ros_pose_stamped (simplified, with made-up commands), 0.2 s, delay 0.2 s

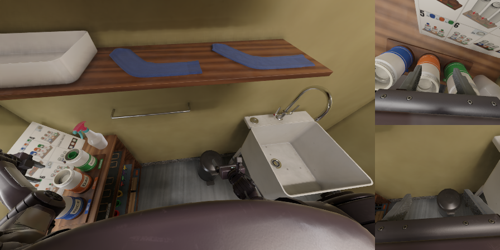R 362 -237 986, 78 0 -62, 0 -100 0, 104. L 396 697 1016, 0 -1 -100, 98 21 0, 62. Base. Head -7 53. Camera 128 -7 1650, 60 -7 -80, -12 -99 0
right_pose: {position: {x: 0.3615, y: -0.2369, z: 0.9860}, orientation: {x: 0.900, y: 0.001, z: 0.436, w: 0.000}}
right_gripper: {position: 0.1038}
left_pose: {position: {x: 0.3962, y: 0.6974, z: 1.0157}, orientation: {x: 0.629, y: 0.777, z: -0.001, w: 0.002}}
left_gripper: {position: 0.0618}
base: {forward: 0.0000, left: 0.0000, turn_left: 0.000}
head: {pan: -0.120, tilt: 0.919}

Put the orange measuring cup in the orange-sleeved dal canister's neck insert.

right_pose: {position: {x: 0.3617, y: -0.2371, z: 0.9860}, orientation: {x: 0.900, y: 0.001, z: 0.437, w: 0.001}}
left_pose: {position: {x: 0.3074, y: 0.7210, z: 0.9876}, orientation: {x: 0.642, y: 0.766, z: -0.001, w: -0.002}}
base: {forward: -0.0001, left: 0.0001, turn_left: 0.000}
